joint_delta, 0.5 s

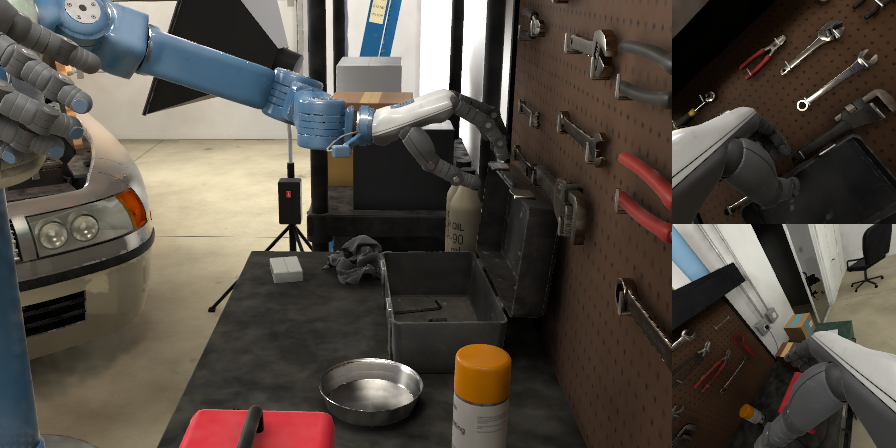R joints 57 26 -29 113 38 -86 102, 823 -66 504, 36 78 -51, 86 -49 -15, 136, tips 21 -16 175, 30 148 177, 6 149 178, -18 150 173, -40 147 146. L joints 35 65 -41 111 164 83 -95, 794 616 304, 53 54 -65, -45 -47 -76, 43, tips 21 -34 177, 30 -99 178, 5 -98 178, -18 -99 173, -39 -102 155. Torso joints 392. Camera 1545 -371 596, -71 63 -31, 66 75 -1

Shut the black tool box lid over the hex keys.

L501500500495497501496499t500500500i500501500m500500500r500500500l500500500
